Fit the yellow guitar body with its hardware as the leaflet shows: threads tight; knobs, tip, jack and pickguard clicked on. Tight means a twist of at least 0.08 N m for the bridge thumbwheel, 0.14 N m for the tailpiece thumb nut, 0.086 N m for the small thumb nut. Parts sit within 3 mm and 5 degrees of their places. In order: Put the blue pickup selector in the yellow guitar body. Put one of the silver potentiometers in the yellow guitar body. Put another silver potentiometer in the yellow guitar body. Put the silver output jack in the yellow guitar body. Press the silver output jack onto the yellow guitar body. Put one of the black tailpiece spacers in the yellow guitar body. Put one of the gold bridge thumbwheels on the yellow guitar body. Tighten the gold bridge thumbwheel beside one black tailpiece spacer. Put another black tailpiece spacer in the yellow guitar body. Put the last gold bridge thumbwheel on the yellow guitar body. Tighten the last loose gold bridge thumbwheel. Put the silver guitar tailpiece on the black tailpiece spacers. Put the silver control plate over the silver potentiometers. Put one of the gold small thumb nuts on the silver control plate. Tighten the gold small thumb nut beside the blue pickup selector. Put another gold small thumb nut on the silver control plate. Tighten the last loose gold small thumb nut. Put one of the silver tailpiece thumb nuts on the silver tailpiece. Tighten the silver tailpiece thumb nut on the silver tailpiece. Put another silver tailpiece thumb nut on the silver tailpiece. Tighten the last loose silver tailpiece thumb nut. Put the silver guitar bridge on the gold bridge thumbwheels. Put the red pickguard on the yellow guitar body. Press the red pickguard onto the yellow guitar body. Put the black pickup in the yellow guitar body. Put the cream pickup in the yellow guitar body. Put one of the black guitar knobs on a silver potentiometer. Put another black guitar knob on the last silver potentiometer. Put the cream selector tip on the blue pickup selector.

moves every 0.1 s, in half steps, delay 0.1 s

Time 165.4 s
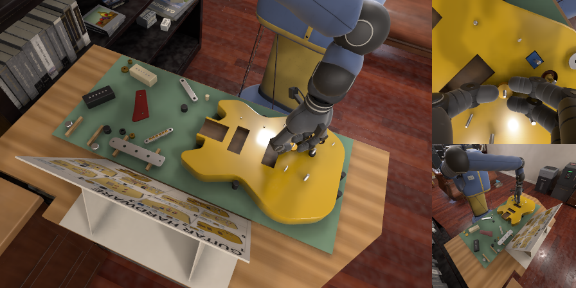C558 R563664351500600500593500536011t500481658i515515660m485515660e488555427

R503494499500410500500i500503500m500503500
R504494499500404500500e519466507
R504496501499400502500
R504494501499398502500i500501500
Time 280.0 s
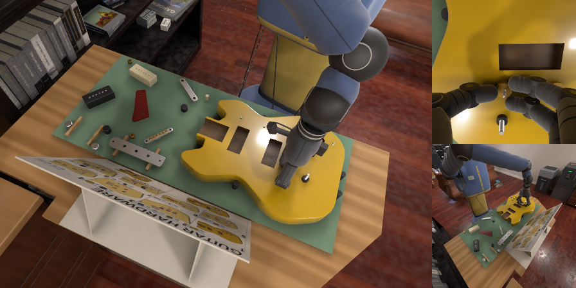C558 R556665334500600500555500584011t500480659i515515661m485512660e502544425

R501500504500524500500
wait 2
Rt500510495i500491495m500494497
R501498503t500512494i500489494m500492496
R501498503500500500500t500512493m500492495
R501498503500504500500t500514493i500487493m500490495
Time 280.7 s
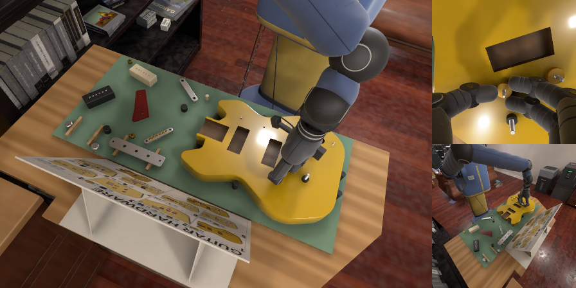C558 R556665334500600500570500572011t500480659i515515661m485512660e500547425

R501498503500514500500
R501500504500524500500t500514492
R501500504500530500500t500515492i500486492m500489494
R501500504500532500500
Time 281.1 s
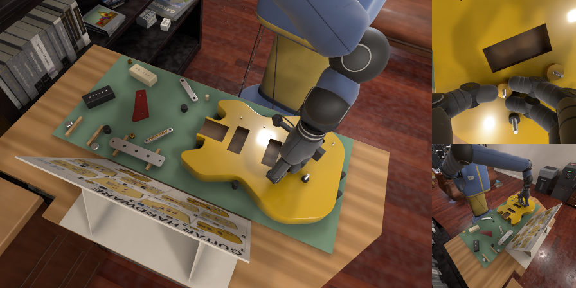C558 R556665334500600500577500564011t500481659i515515661m485512660e500549424

R501500504500532500500e497510497
R501500504500532500500t500516491i500485492m500488494e504498499
R501500504500532500500e511490500
R501500504500532500500
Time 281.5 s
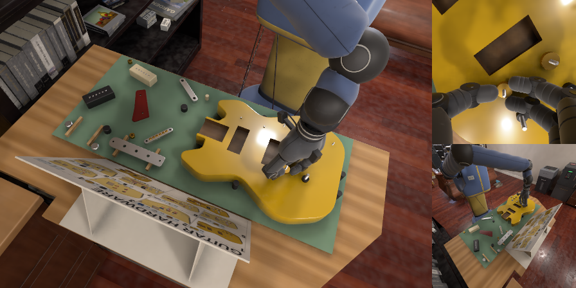C558 R556665334500600500590500544011t500481659i515515661m485513660e499549424

R501500504500532500500
R501502504500530500500
R501502504500518500500
hold
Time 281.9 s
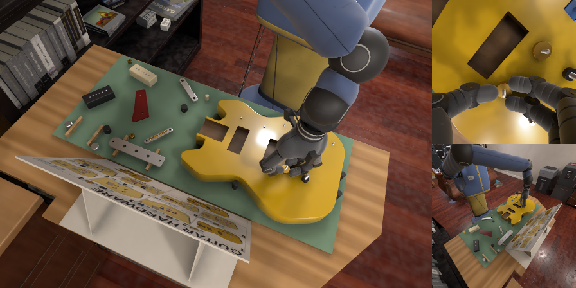C558 R556665334500600500598500522011t500481659i515515661m485512661e499550424

hold
R501500504t500512493i500488493m500491495
R501498503t500504498i500496498m500497499
R501498503499496502500t500499500i500501500m500501500
R501498504499494502500t500498500i500502500m500502500
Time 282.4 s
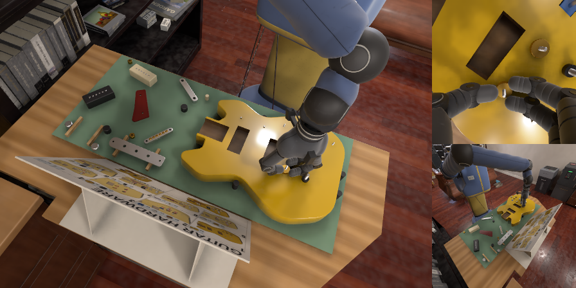C558 R556664334500600500598500519011t500481659i515515661m485512661e498550424

R501498504500488500500t500496500i500504500m500504500
R501498504502474501500t500496500i500504500m500504500
R501494503502440501500e520476503
R504494501500410500500t500501500m500502500
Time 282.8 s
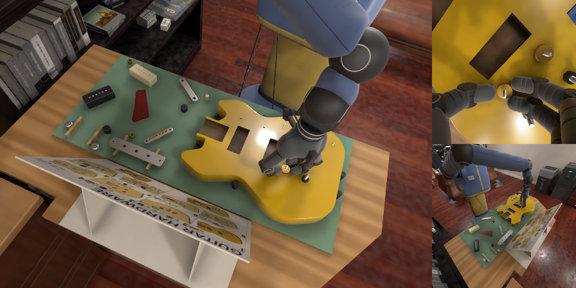C558 R555664334499600501594500533019t500477659i515519661m485516661e499549424

R502492501500394500500i500501500m500504500
R502494501500392500500t500502500i500500499m500503499e533460508
R503494499500392500500
R504498501500394500500t500501500
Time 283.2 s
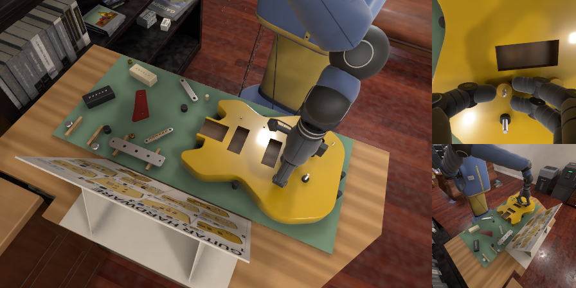C558 R555664334499600501545500589019t500478659i515520661m485520660e505541426

R502500501500394500500m500499500
R502502501500394500500e538466507
R504502501500394500500
R503504503500400500500
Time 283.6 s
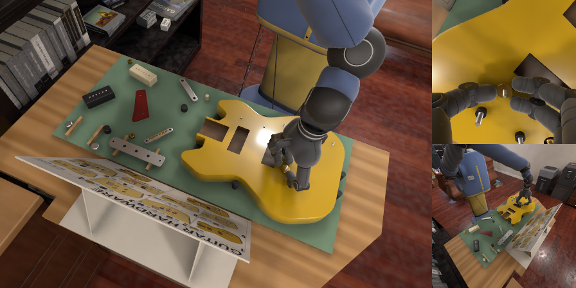C558 R556664334499600500470499595018t500479659i515520661m485519660e513532428

R501500503500436500500
R500500500500474500500
hold
R502498501
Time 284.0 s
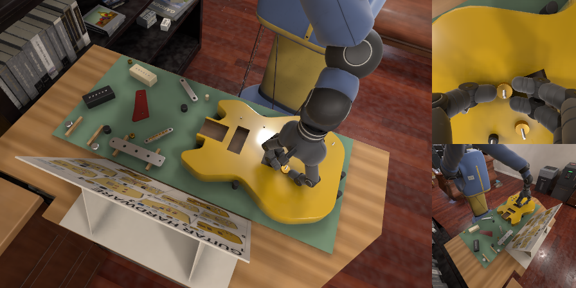C558 R556665334499600500436499577018t500479659i515520661m485519660e518528429

hold
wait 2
R504496501
hold
hold
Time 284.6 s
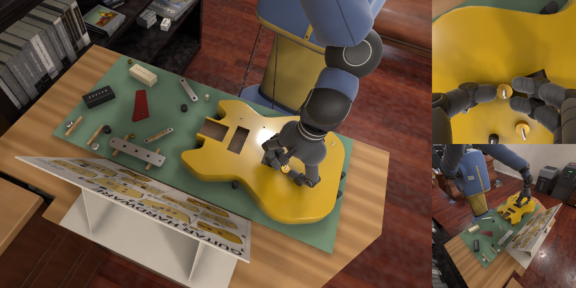C558 R556665334499600500436499577018t500479659i515520661m485519660e518528429

hold
R501498503500502500500t500505500i500494500m500495500
Re485514495
R501498503498502499500t500505500i500494500m500495500
Rt500499499i500499499m500495500e479520495
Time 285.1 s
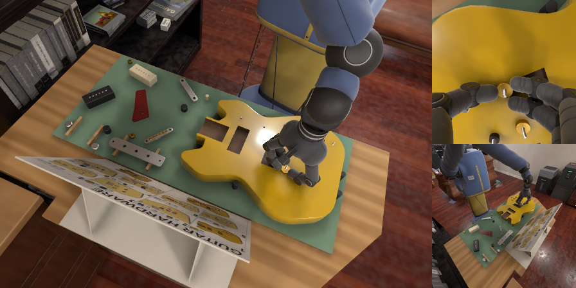C558 R556665334499600500437499578012t500481660i515516661m485516660e517528429

R501500503500502500500t500500499i500498499m500499500
R501500503t500506496i500494497m500496498
R501498503500502500500t500513493i500490495m500492495
Rt500516491i500487493m500489493
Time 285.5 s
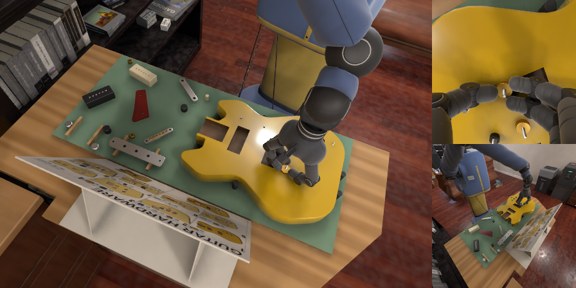C558 R556665334500600500438500578011t500481659i515515661m485514660e514530429

R501498503500502500500
R501498503500506500500t500516491i500486493m500488493
R501498503500518500500
R501500503500530500500
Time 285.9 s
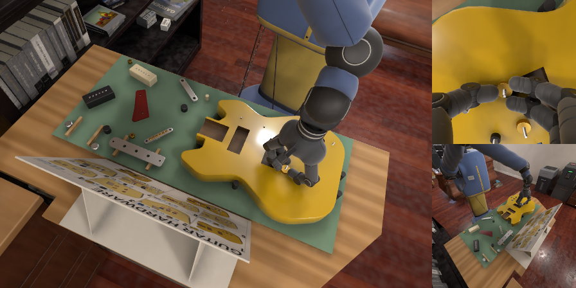C558 R556665334500600500439500580011t500481659i515515661m485514660e514531429

R501500503500538500500
R501500503500540500500
R501500503500540500500
R501500503500540500500
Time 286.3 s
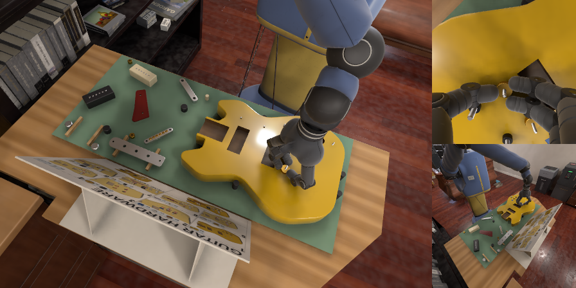C558 R556665334500600500461500592011t500481659i515515661m485513661e511533428

R501500503501540498500
R501500503500540500500
R501500503500540500500
R501500503500540500500
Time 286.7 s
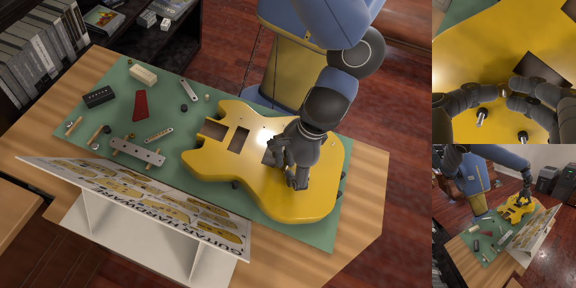C558 R556665334500600500488500599011t500481659i515515661m485513661e508537427

R501500504500540500500e489518494
R501500504500540500500
R501500504500540500500
R501500504501538498500
